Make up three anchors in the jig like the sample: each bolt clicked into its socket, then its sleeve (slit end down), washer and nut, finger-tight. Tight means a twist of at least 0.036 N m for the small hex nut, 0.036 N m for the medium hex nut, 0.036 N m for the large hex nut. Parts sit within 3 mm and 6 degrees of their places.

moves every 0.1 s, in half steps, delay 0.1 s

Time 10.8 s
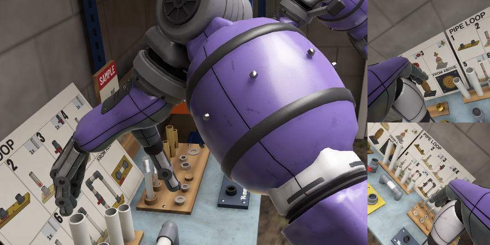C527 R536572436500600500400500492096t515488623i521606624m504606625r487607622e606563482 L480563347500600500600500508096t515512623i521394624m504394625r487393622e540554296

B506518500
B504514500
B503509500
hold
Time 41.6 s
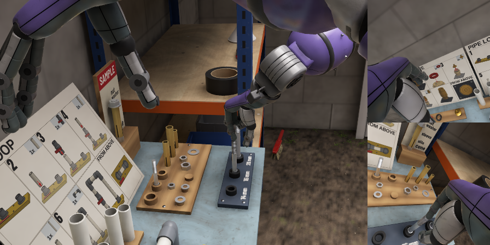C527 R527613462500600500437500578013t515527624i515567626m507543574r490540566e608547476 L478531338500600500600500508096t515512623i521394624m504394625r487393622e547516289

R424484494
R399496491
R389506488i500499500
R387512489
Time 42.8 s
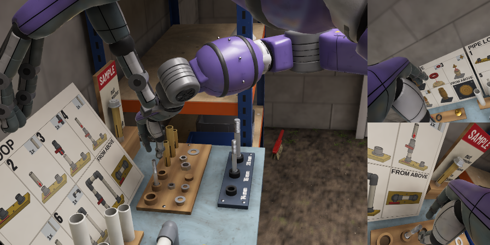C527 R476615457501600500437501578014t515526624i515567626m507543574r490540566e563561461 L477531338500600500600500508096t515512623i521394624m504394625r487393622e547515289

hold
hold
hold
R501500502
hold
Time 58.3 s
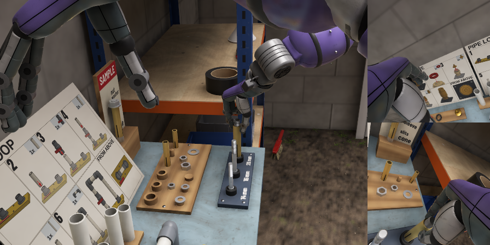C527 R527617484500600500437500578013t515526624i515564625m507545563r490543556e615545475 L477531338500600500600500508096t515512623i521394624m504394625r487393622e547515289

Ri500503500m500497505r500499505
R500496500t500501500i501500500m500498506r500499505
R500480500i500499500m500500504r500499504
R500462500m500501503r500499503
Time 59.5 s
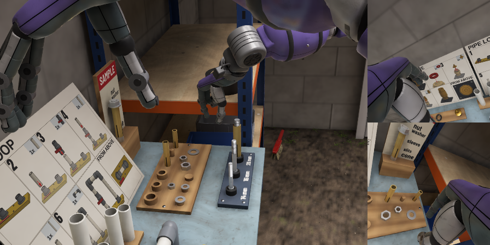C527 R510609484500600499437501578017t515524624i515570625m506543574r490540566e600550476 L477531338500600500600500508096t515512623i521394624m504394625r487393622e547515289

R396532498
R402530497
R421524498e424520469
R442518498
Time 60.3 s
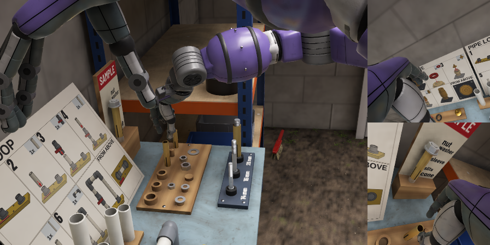C527 R481617483500600500437501578017t515524624i515569625m507543574r490540566e572559467 L477531338500600500600500508096t515512623i521394624m504394625r487393622e547515289

R500518500
R500536500t500502500i500497500
R500544500t500504500i500495500
R500538500t500504500i500495500
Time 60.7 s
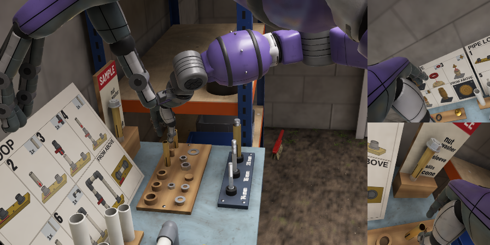C527 R481621483500600500437500578016t515525624i515569625m507543574r490540566e572560466 L477531338500600500600500508096t515512623i521394624m504394625r487393622e547515289

R500522500t500504500i500495500
R500508500t500504500i501495500
Ri501494500
Rt500503500i501494500
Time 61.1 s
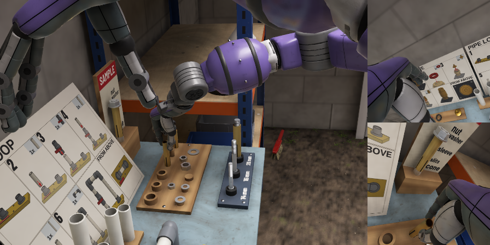C527 R481626483500600500437500578008t515530624i515563626m507543574r490540566e571561466 L477531338500600500600500508096t515512623i521394624m504394625r487393622e547515289

Rt499504500i500494500
Rt500501500i500497499
Rt501506498i501494497m500500498r500500499
Rt502510497i502490496m500500497r500500497
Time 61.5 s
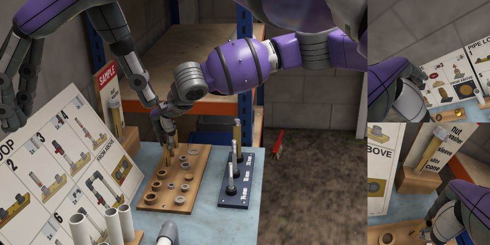C527 R481626483500600500437500578005t515531625i516559626m507543574r490540566e571561466 L477531338500600500600500508096t515512623i521394624m504394625r487393622e547515289

Rt501512496m500500497
Ri502490497m500500497r500500497
R500496500m500500497r500500497
R500480500t501510497i501489496m500500497
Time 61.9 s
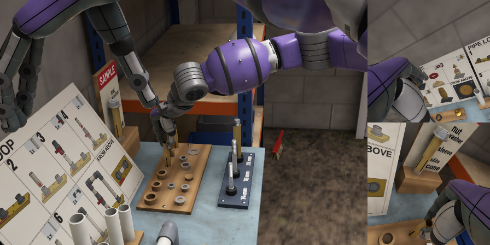C527 R481626483500600500437500578003t515533624i516558625m507543571r490541562e571561466 L477531338500600500600500508096t515512623i521394624m504394625r487393622e547515289

R502462499m500500497r500500497
R510452497
R521450493t502510497m500500497r500501497
R541448484
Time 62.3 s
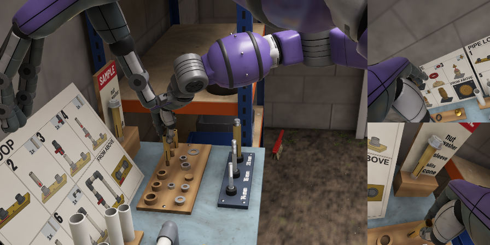C527 R482620483500600500437500578003t515532624i516558625m507544568r490541559e573559467 L477531338500600500600500508096t515512623i521394624m504394625r487393622e547515289

R564448476m500500497r500501498
R581450469
R586452466
R590458464m500501498r500501499
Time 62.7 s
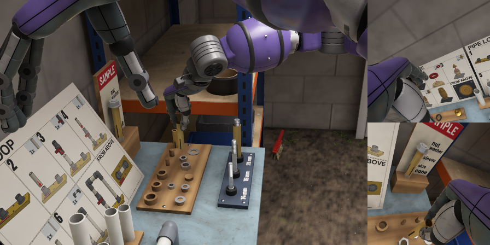C527 R493609478499600500437499578003t515532624i516558625m507544564r490542556e584554472 L477531338500600500600500508096t515512623i521394624m504394625r487393622e547515289

R590462464
R591466466
R587472468
R571484472e557490503
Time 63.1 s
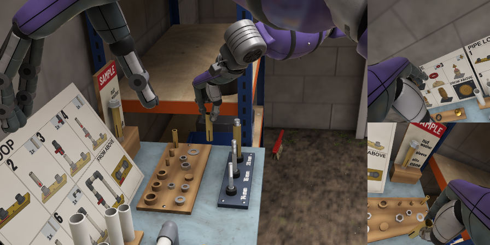C527 R512601471499600501437499578004t515532624i516558625m507545563r490543556e600549476 L477531338500600500600500508096t515512623i521394624m504394625r487393622e547515289

R550494479
R526500488
hold
hold
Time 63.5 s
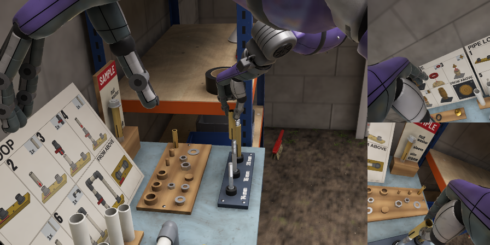C527 R523599467500600500438499578004t515532624i516558625m507545563r490543556e609547476 L478531338500600500600500508096t515512623i521394624m504394625r487393622e547515289

R500500500
hold
R502502499
R504504498
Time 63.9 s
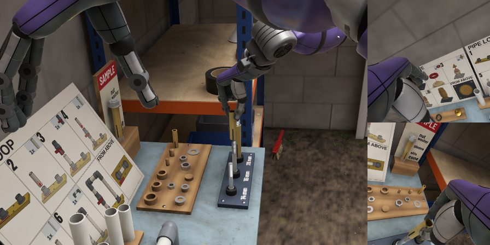C527 R523599466500600500437500578004t515532624i516558625m507545563r490543556e609547476 L477531338500600500600500508096t515512623i521394624m504394625r487393622e547515289

R503506501
R501508502
R500510500
R500510500
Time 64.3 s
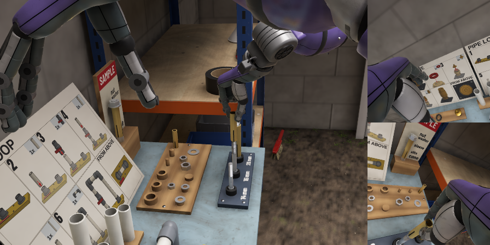C527 R524600466500600500437500578004t515532624i516558625m507545563r490543556e610547476 L477531338500600500600500508096t515512623i521394624m504394625r487393622e547515289

R500506500
hold
hold
R500526500
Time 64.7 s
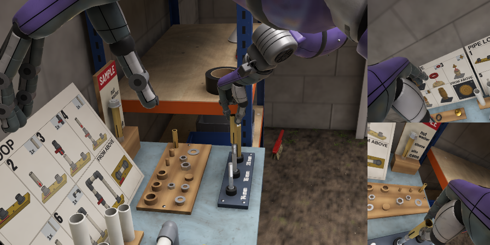C527 R524601466500600500437500578004t515532624i516558625m507545563r490543556e610547476 L477531338500600500600500508096t515512623i521394624m504394625r487393622e547515289

R500552500
R500570500
R500570500
R500566500
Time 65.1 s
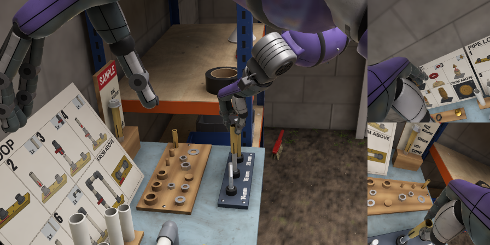C527 R524610466500600500438500578004t515532624i516558625m507545563r490543556e608548476 L477531338500600500600500508096t515512623i521394624m504394625r487393622e547515289

R500554500
R500530500
hold
R500500500
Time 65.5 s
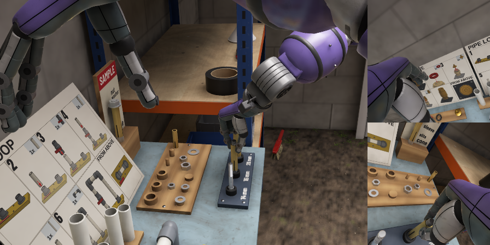C527 R524621466500600500437500578004t516532624i516558625m507545563r490543556e605549476 L477531338500600500600500508096t515512623i521394624m504394625r487393622e547515289

hold
Rt500508498i501492498
Rt500503499i500497499
R500498500t500499500i500501500
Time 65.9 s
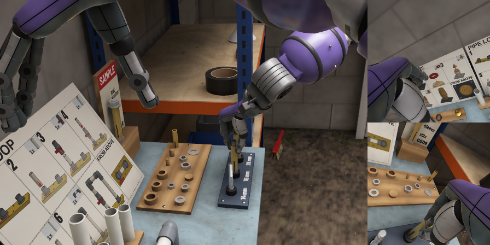C527 R524621466500600500437500578004t515532624i516558625m507545563r490543556e605549476 L477531338500600500600500508096t515512623i521394624m504394625r487393622e547515289

Rt500499500
Rt501498500i500502500
Rt501498500i500502500
Rt500494500i499507500m500500502r500499502
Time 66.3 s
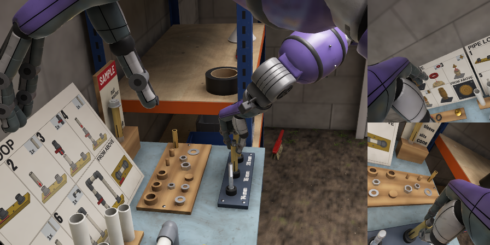C527 R524621466500600500437500578007t515530624i516560625m507545562r490543556e605549476 L477531338500600500600500508096t515512623i521394624m504394625r487393622e547515289

Ri499507500r500499505
Rt499498500i499506500m500499507r500499506
R500496500i500503500m500499504r500499506
R500478500m499499507r500499505
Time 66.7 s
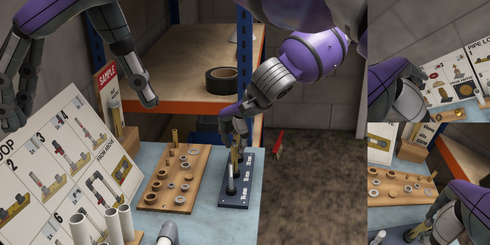C527 R524621466500600500437500578016t515525624i515567625m507544565r490542560e605549476 L477531338500600500600500508096t515512623i521394624m504394625r487393622e547515289

R498458501m499500505r500499504
R492454507m500500505
R483464519
R461482542t500499500
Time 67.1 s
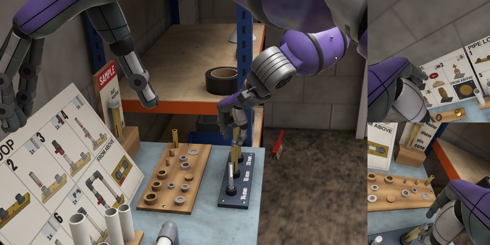C527 R523614467500600500437500578015t515526624i515569625m506543573r490540565e607548476 L478531338500600500600500508096t515512623i521394624m504394625r487393622e547515289

R440498565
R426510577
R422518582
R421522584
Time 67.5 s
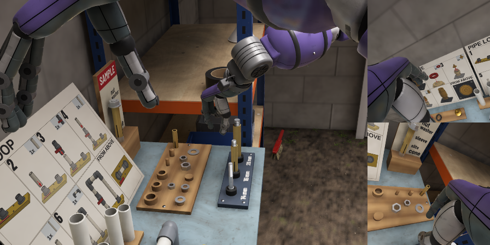C527 R512613479501600499437501578016t515525624i515568625m507543574r490540566e601550476 L477531338500600500600500508096t515512623i521394624m504394625r487393622e547515289

R424526583
R423528583
R424528578e417524473
R438524566
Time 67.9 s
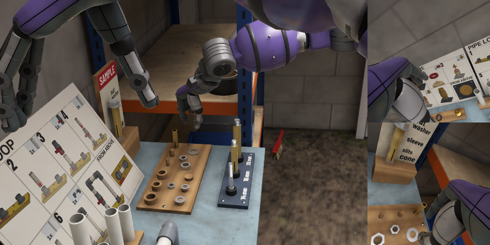C527 R496618496501600499437501578016t515525624i515568625m507543574r490540566e586555473 L478531338500600500600500508096t515512623i521394624m504394625r487393622e547515289

R452516549
R476510527
R491504509
hold
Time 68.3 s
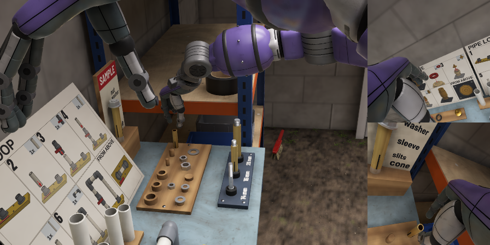C527 R486622506501600499437501578016t515525624i515568625m507543574r490540566e573559467 L477531338500600500600500508096t515512623i521394624m504394625r487393622e547515289

hold
R507486508
R514470513
R521454518
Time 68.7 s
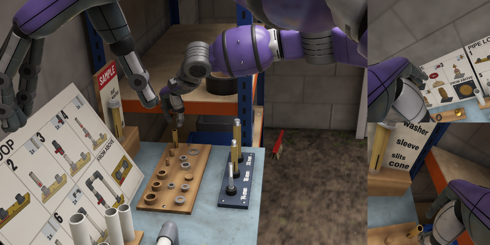C527 R487621507500600500437500578016t515525624i515568625m507543574r490540566e574559468 L477531338500600500600500508096t515512623i521394624m504394625r487393622e547515289

R523450517
R520454516
R516466512
R508482507
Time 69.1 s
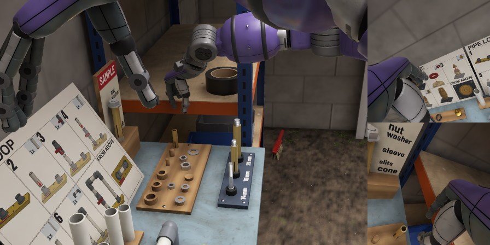C527 R491611510500600500438500578016t515525624i515568625m507543574r490540566e579555470 L478531338500600500600500508096t515512623i521394624m504394625r487393622e547515289

hold
hold
hold
R492518493
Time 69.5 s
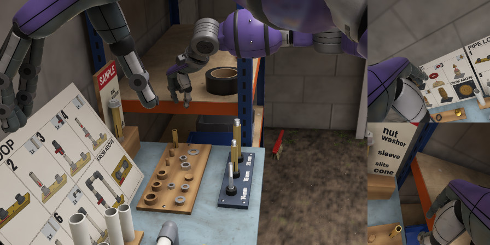C527 R492609511500600500437500578016t515525624i515568625m507543574r490540566e580555471 L477531338500600500600500508096t515512623i521394624m504394625r487393622e547515289

R485538485
R477560478
R474568478
R482556485
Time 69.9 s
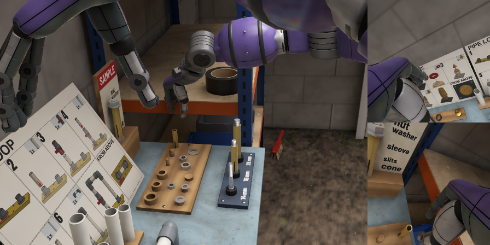C527 R488618508500600500437500578016t515525624i515568625m507543574r490540566e577557469 L478531338500600500600500508096t515512623i521394624m504394625r487393622e547515289

R493538495
R498528496
R499528498t500502500i500497500
R496528497t500504500i500495500
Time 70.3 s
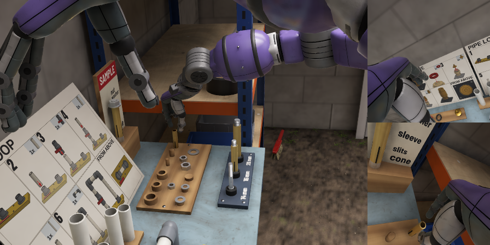C527 R487626506500600500437500578016t515525624i515568625m507543574r490540566e573560467 L478531338500600500600500508096t515512623i521394624m504394625r487393622e547515289

R496524497i500495500
R499516498t500504500i500495500
Rt500503500i500495500
Rt500503500i500495500
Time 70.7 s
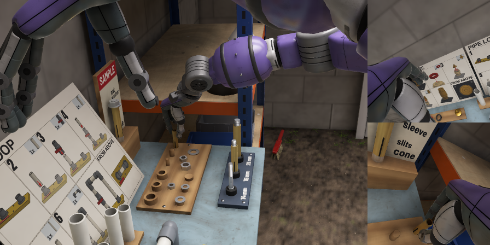C527 R486630506500600500437500578008t515529624i515562626m507543574r490540566e572562466 L477531338500600500600500508096t515512623i521394624m504394625r487393622e547515289

Rt500503500i501494500
Rt500503500i501494500
Rt500501500i500499499
Rt500503499i500495498
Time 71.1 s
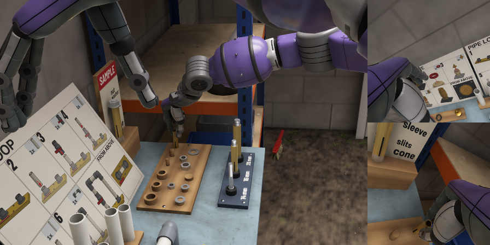C527 R486630506500600500437500578004t515531624i516558626m507543574r490540566e572562466 L477531338500600500600500508096t515512623i521394624m504394625r487393622e547515289

Rt501508498i502492497m500500498r500500498
Rt501511496i502489496m500500497r500500497
Rt501511497m500500497
R500496500t501511497i501489496m500500497r500500497
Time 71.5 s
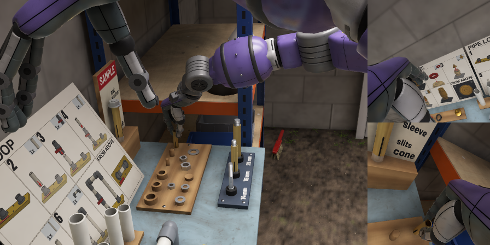C527 R486630506500600500437500578002t515533624i517556625m507544572r490540563e572562466 L477531338500600500600500508096t515512623i521394624m504394625r487393622e547515289

R500478500m500500497r500500497
R501458497m500500497
R507452487m500500497r500500497
R515456473
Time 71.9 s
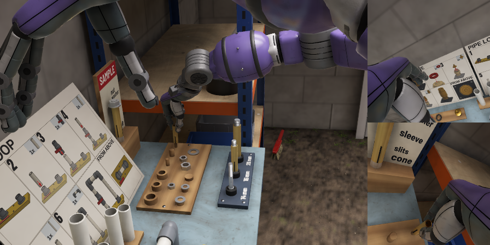C527 R486625506500600500438500578002t515533624i516556625m507544568r490540560e573561467 L477531338500600500600500508096t515512623i521394624m504394625r487393622e547515289

R531460449m500500497r500501497
R545460423
R554464407m500500497
R556468406m500501498r500501499
